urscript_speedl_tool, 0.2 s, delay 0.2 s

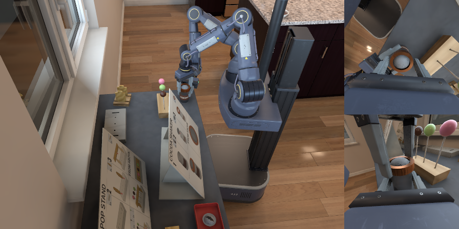R 75 1005 1232, -30 17 -94, -95 0 31, 53. L 76 960 1234, 0 100 0, -81 1 -59, 70. Base. Camera 1058, 0 69 72, 100 0 0

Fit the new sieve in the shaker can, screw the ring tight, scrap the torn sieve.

speedl(in_tool([0.000, 0.000, 0.000, 0.00, 0.00, 0.00]), a=5) # right
rq_move(155) # right
speedl(in_tool([-0.002, -0.005, -0.004, 0.00, 0.00, 0.03]), a=5) # left
rq_move(186) # left
set_base([0.000, 0.000, 0.00])
